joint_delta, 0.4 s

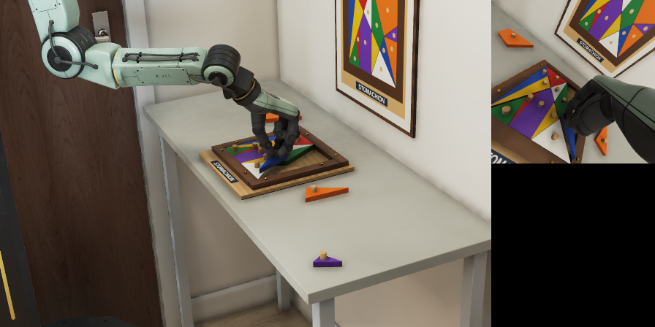R joints 43 3 89 26 -65 -46, 501 -258 62, 1 1 -100, 100 -4 1, 1, tips 20 44 148, 31 65 150, 8 64 149, -14 51 68. Torso joints 802. Base. Camera -303 -1739 834, 40 81 -43, 88 -47 -6

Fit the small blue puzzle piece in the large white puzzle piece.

R501500495501504497499t501505499i499496499m500498499r500500500 B500500500
